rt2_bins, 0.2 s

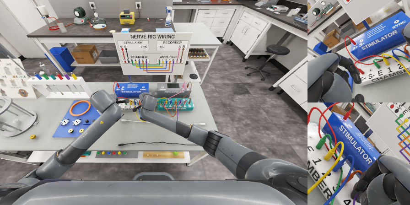R 591 67 53, 18 -1 -98, 93 32 16, 0, tips 12 47 120, 23 41 120, 6 54 124, -14 43 56. L 487 218 146, 0 0 -100, -94 -33 0, 9, tips 17 -28 108, 26 -64 109, 6 -44 75, -13 -40 67. Base. Head 0 52. Camera 120 -3 662, 62 0 -79, 0 -100 0

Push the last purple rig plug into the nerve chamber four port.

0 128 128 131 128 128 128 255 128 128 128 128 128 128 128 128 128 128 128 128 128 128 128 128 128 128 231 128 128 128 128 128 128 128 128 128 128 128 128 128 128 128 128 128
